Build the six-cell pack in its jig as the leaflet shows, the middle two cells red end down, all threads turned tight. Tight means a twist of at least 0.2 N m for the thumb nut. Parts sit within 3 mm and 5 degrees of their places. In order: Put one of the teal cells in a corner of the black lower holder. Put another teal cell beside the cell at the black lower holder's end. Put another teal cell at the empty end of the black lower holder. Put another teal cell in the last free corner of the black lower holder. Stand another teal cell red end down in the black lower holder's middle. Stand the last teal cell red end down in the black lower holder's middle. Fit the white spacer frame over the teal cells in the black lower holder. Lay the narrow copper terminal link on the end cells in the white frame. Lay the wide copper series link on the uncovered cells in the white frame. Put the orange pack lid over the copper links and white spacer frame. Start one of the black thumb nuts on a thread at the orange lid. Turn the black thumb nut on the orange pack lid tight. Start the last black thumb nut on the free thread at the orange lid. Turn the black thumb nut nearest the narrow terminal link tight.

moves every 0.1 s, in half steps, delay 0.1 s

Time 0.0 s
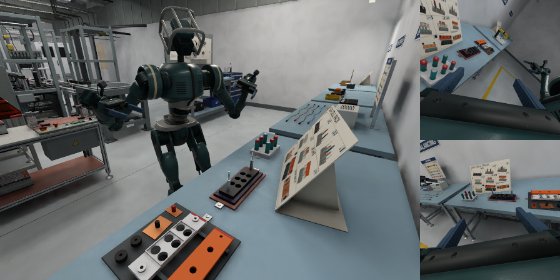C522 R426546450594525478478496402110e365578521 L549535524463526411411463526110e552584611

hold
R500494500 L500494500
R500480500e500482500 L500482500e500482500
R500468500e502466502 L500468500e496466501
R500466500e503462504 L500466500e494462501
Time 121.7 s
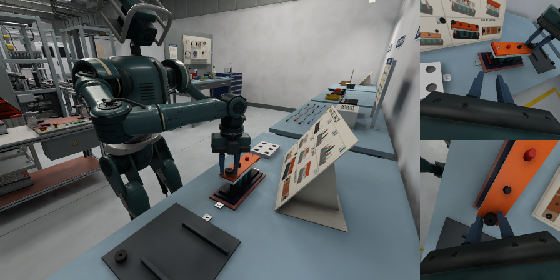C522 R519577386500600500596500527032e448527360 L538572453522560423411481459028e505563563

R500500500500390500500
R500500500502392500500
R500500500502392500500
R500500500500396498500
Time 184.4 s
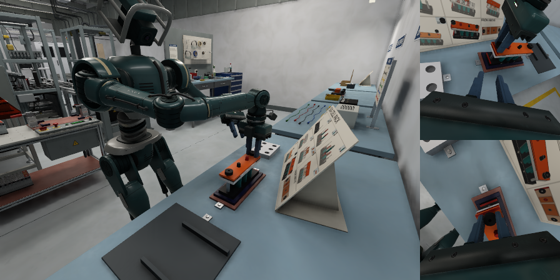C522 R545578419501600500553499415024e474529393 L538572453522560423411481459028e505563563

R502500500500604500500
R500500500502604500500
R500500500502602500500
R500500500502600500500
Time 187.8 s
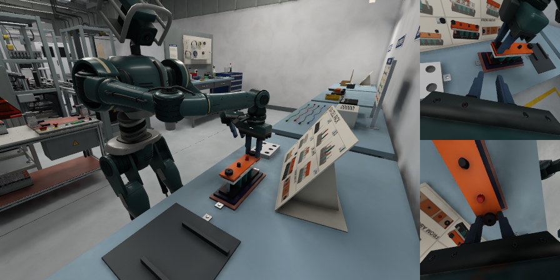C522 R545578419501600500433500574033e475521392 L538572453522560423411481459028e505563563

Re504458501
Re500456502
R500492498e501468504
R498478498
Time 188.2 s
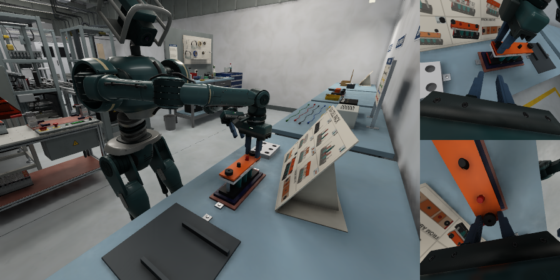C522 R545578419501600500433500574033e475513392 L538572453522560423411481459028e505563563

R492450499
R481432497
R454436492
R424452488
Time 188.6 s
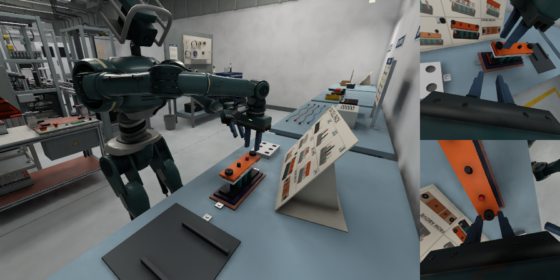C522 R542567419501600500433501574033e471504386 L538572453522560423411481459028e505563562

R414466487e447424443
R417474489e444382474
R417476489e442376495
R418476487e439398499
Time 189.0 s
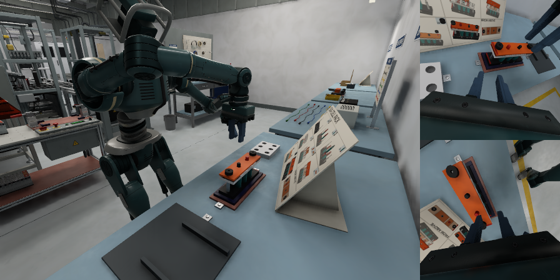C522 R524559416501600500433501574033e459483378 L538572453522560423411481459028e505563563

R431480488e447428500
R452488493e465456500
R475494497500502502500e482478499
Re494492501
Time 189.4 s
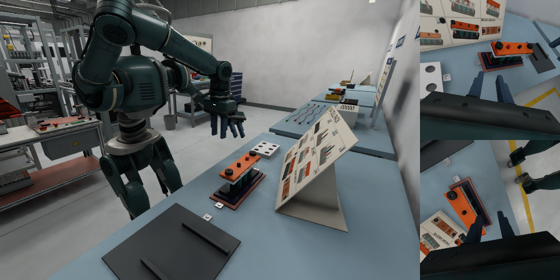C522 R510556414501600500433501574033e450472378 L538572453522560423411481459028e505563563

hold
hold
hold
R500500500
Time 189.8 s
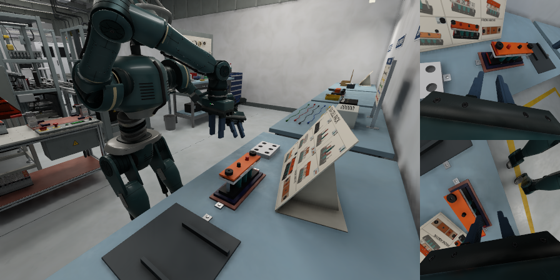C522 R510556414501600500434500575033e450472378 L538572453522560423411481459028e505563563

hold
hold
hold
hold
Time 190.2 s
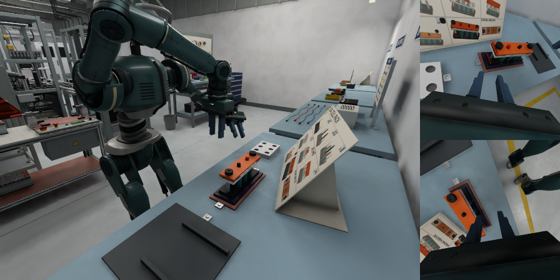C522 R510556414501600500434500575033e450472378 L538572453522560423411481459028e505563563

hold
hold
hold
hold
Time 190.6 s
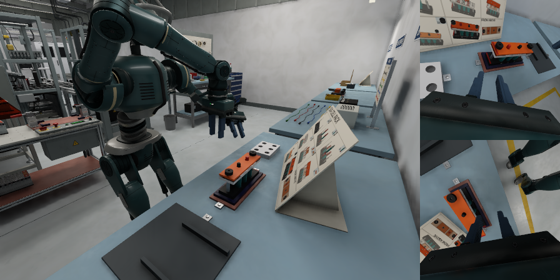C522 R510556414501600500434500575033e450472378 L538572453522560423411481459028e505563563

done
